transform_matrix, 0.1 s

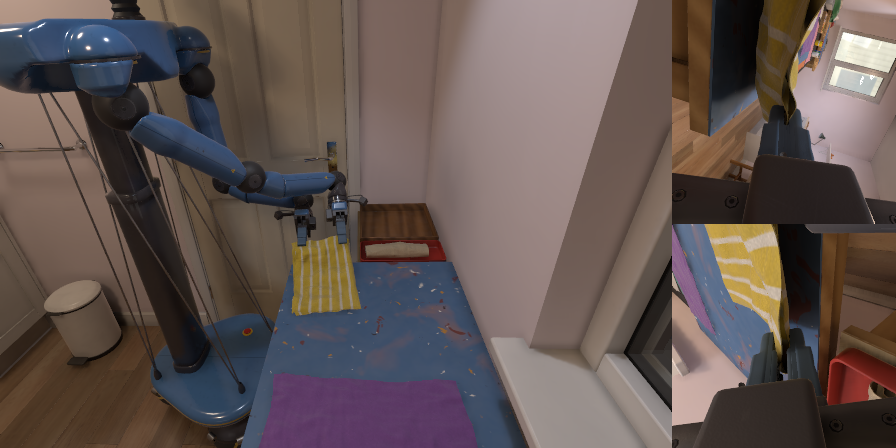R 566 -41 890, 12 -76 -64, -10 63 -77, 11. L 434 -59 890, 9 -96 -26, 3 -26 97, 2. Base. Camera 637 -1027 1504, -8 87 -48, 100 6 -5
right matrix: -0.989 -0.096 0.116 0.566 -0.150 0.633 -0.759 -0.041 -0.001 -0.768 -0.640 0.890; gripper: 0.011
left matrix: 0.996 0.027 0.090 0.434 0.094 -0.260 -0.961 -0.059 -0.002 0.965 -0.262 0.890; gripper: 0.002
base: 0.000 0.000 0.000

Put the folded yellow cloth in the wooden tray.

right matrix: -0.989 -0.096 0.115 0.566 -0.149 0.633 -0.759 -0.041 0.000 -0.768 -0.641 0.908; gripper: 0.008
left matrix: 0.996 0.026 0.090 0.435 0.094 -0.261 -0.961 -0.059 -0.002 0.965 -0.262 0.908; gripper: 0.003
